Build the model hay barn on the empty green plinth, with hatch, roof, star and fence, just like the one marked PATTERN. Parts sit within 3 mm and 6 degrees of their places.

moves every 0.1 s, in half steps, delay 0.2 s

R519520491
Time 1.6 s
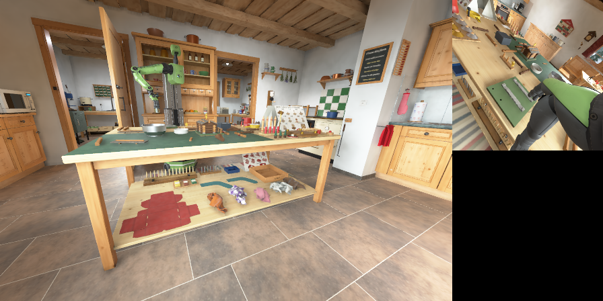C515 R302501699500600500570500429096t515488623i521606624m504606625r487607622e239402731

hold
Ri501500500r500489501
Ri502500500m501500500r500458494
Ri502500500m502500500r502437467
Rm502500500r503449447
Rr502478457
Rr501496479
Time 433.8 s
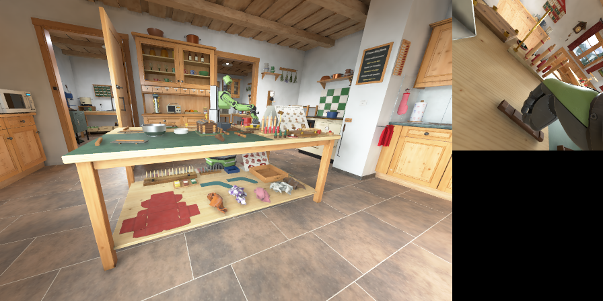C515 R579543656482598490528496404000t515541622i523554625m506555624r489547564e535492739

Rt501512496i499494498m500494498r500498497
Rr500499496
Rt501505498i500496499m500498499
Rt500497501i501500500m500502501r500499496
hold
Rr501498497
Rt500501500i499499500m500499500r501497498
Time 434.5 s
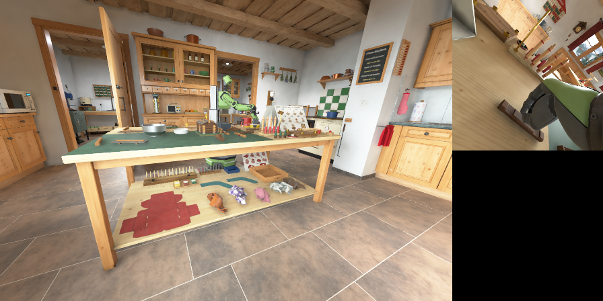C515 R579543656482598490528496404000t515541623i524553625m506554624r489547565e535492739

Rt501508498i498496499m499496499
Rt501511496i498494498m499495497r500499497
Rr500500498
Rt501500499i500502500m500504500r500499499
Rt500483502i502514501m501518502r500498500
Rt500472502i501524501m501523502
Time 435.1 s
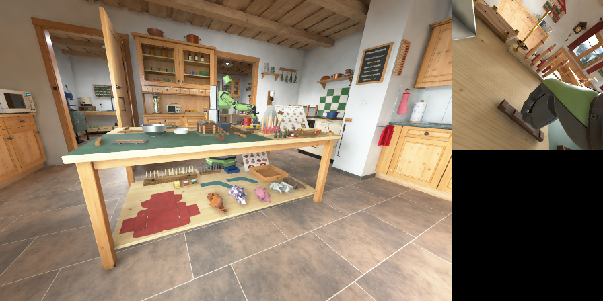C515 R579543656482598490528496404000t515544622i523553625m506553623r489546566e535492739

Rt500473502m500522501r501496501
Ri499515500r501495500
hold
Rr501495498
Rr501496497
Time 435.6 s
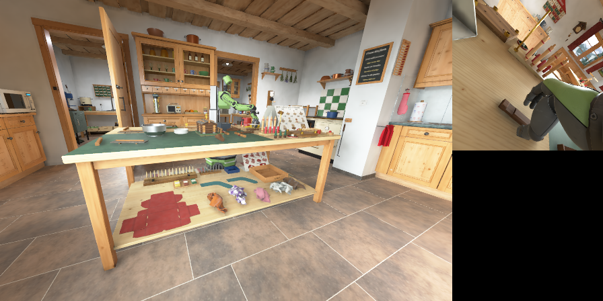C515 R579543657482598490528496404049t515515624i524579626m506579625r489543570e535492739

Rr501496495
R504552486511504500500r501496495
R510528487506504501500r501496494
R521492483500502500500r501498494
R521454487500502500500r500501499
R518446499503500499500r499503502
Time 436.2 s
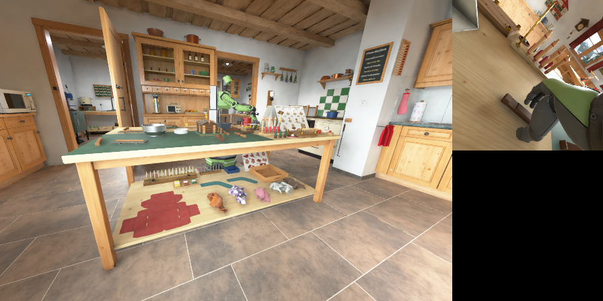C515 R578547657480598492527498404051t515514624i523580626m506579625r490538566e535493739

R505456504r499503503
R502470501505500502500r499502502
R500486496
R499498497
hold
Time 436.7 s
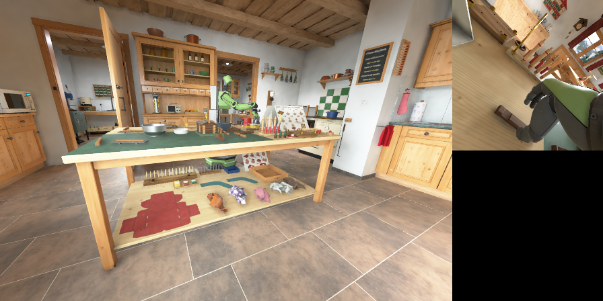C515 R581537656480598494526499403051t515514624i523580626m506579625r490540564e535491738

hold
hold
hold
R501504498
hold
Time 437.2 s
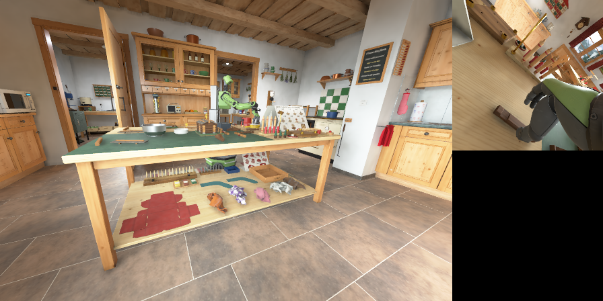C515 R581536656479598494526500403051t515514624i523580626m506579625r490541566e535490738

hold
R499512497
R497524497503500499500t500504500i500496500m500496500
R496540498t500505500i500495500
R496550498t500505500i500495500m500495500
R496550498501500498500t500504500i500495500m500496500
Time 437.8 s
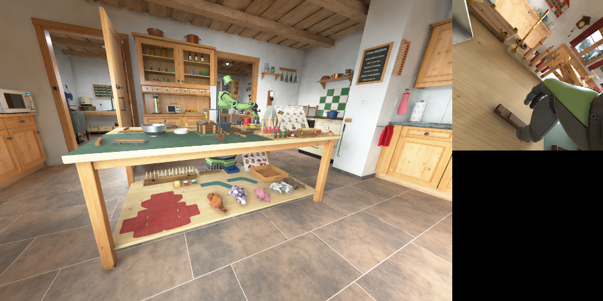C515 R580540656480598496526501403045t515517624i523577626m506577625r490541566e536490738

R499542497502500496500t500504500m500496500
R498550499503500499500t500501500m500499500
R498556499504500500500t500506499i500496499m500497499r500500499
R497558497t500512498i500493499m500495499r500500497
Rt501515497i500492498m500493498r500500497
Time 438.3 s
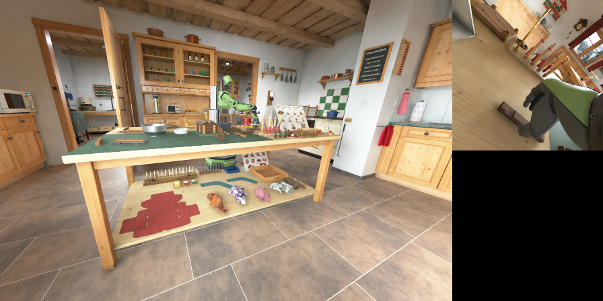C515 R580543656482598492527497404036t516521624i523572626m506572625r490541567e536491739

Rt501512498i499493499m500494499r500500497
Rt500509498i499494499m500494499r500500497
Rt500505499m500495500
Rt500505499i500496500m500495500r500500497
Ri500496499
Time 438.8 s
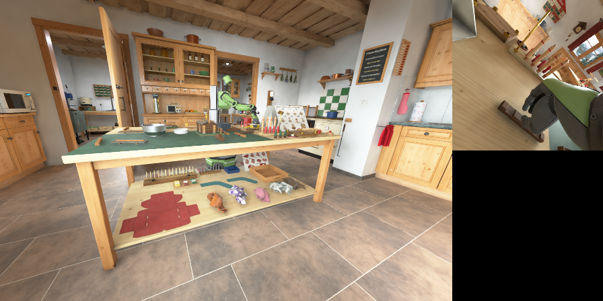C515 R580543656482598490528496404009t516538621i522561624m506563623r489543567e535492739

Rt500504499i500496499m500496499r500499496
Rt500504499i500496499m500497499r500499496
Ri500497500m500497499
Rm500498500r501499496
Rt500503500i500497500m500498500r501499496
